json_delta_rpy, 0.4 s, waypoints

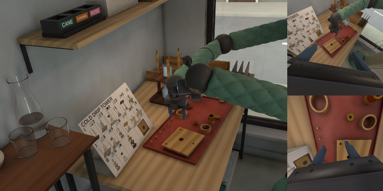R 847 157 103, -3 -12 -99, -98 22 1, 61. L 760 486 431, 17 -75 -64, -97 -22 0, 110. Camera 710 1385 927, 21 -85 -49, -98 -20 -9

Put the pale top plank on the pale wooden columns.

{"right": {"position": {"x": 6.8, "y": 89.1, "z": -43.8}, "rotation": {"roll": 6.7, "pitch": -1.9, "yaw": -12.3}}, "left": {"position": {"x": -0.1, "y": 0.1, "z": 0.0}}}
